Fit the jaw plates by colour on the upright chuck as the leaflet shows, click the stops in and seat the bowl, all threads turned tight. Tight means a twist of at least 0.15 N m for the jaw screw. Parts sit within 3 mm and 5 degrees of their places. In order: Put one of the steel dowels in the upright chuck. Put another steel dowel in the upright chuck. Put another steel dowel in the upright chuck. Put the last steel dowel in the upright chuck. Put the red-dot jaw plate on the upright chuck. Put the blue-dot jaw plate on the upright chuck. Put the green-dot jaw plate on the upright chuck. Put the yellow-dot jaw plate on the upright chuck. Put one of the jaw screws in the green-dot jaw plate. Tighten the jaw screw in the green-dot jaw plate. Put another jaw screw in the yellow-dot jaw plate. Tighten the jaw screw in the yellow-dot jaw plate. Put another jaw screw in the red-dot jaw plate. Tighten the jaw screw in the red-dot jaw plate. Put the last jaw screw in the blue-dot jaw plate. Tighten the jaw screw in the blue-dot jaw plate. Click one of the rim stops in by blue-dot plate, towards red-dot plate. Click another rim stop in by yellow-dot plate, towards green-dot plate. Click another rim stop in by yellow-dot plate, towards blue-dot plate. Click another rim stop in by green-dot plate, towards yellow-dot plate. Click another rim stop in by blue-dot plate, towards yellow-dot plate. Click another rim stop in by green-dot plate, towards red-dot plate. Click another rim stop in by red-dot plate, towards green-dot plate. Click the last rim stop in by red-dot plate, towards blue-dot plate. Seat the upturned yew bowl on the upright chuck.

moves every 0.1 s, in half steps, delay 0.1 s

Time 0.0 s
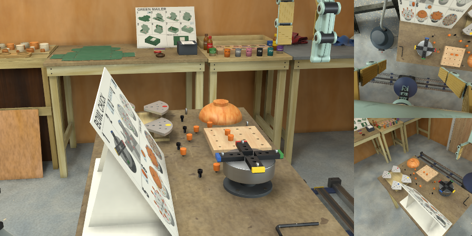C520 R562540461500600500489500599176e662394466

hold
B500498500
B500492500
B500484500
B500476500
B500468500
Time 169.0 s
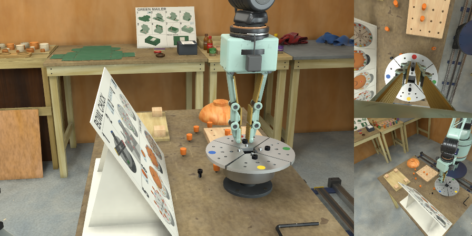C520 R540596494500600500599500510018e629449540

R495502463
R499500464
R511500476
R521500492
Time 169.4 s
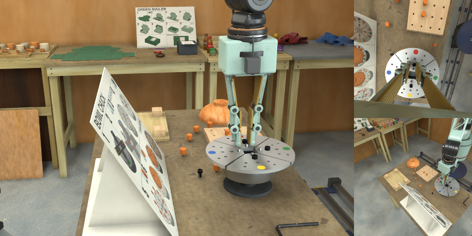C520 R541597489502600501599498511020e628452536

R518500513
R507498527
R505498537
R501500536
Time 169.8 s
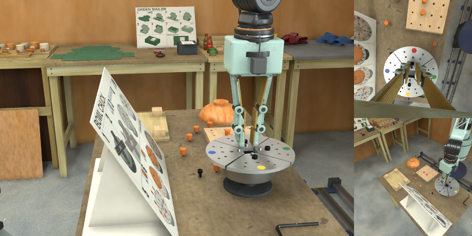C520 R543597490499600500599501511020e631449537

R490500522
R480500506
R482500487
R492502474
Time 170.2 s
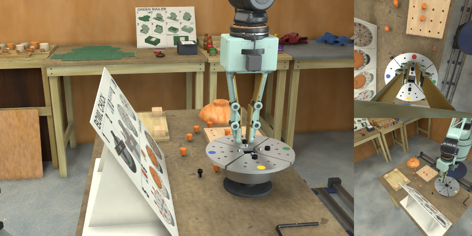C520 R540596494500600499599500511018e630449540

R497502463
R498504462
R511502474
R521502492
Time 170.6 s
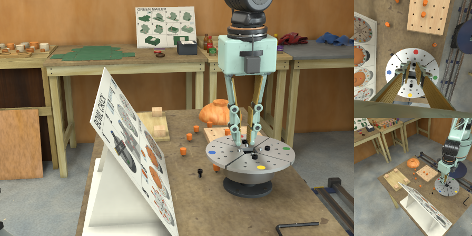C520 R541596489502600501599498511020e628452536

R520500513
R507500527
R504500539
R502500538
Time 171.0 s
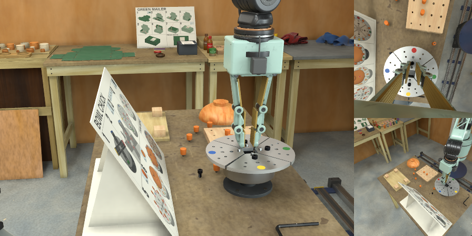C520 R543597489499600500599501511020e631449537

R490500522
R480500506
R480500487
R492500474
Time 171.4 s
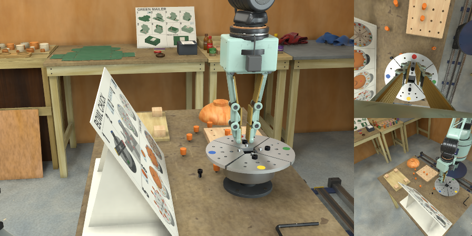C520 R540597494500600500599500511018e629449540

R495500463
R498500462
R510500474
R521502488
